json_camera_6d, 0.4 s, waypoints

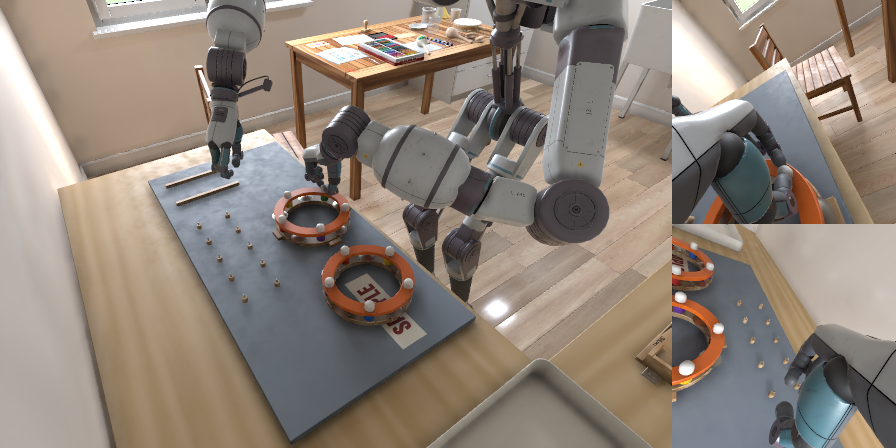R -262 -133 1010, 0 78 63, -17 62 -77, 13, tips 24 35 133, 26 82 135, 9 54 93. L -36 -91 1050, -1 75 66, 64 51 -58, 4, tips 24 -40 134, 27 -72 136, 9 -56 78. Base. Camera 1428, -1 -76 -64
{"right": {"position": [-0.262, -0.133, 1.010], "rotation": [0.985, 0.109, -0.136, -0.175, 0.616, -0.768], "gripper": 0.013, "thumb": [0.024, 0.035, 0.133], "index": [0.026, 0.082, 0.135], "middle": [0.009, 0.054, 0.093]}, "left": {"position": [-0.036, -0.091, 1.050], "rotation": [0.771, -0.413, 0.485, 0.637, 0.511, -0.577], "gripper": 0.004, "thumb": [0.024, -0.040, 0.134], "index": [0.027, -0.072, 0.136], "middle": [0.009, -0.056, 0.078]}, "base": [0.000, 0.000, 0.000]}

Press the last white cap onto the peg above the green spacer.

{"right": {"position": [-0.262, -0.133, 1.010], "rotation": [0.985, 0.109, -0.136, -0.175, 0.616, -0.768], "gripper": 0.013, "thumb": [0.024, 0.034, 0.133], "index": [0.026, 0.082, 0.135], "middle": [0.009, 0.054, 0.093]}, "left": {"position": [-0.036, -0.093, 1.048], "rotation": [0.763, -0.420, 0.492, 0.647, 0.506, -0.570], "gripper": 0.006, "thumb": [0.024, -0.038, 0.134], "index": [0.027, -0.074, 0.136], "middle": [0.009, -0.056, 0.079]}, "base": [0.000, 0.000, 0.000]}
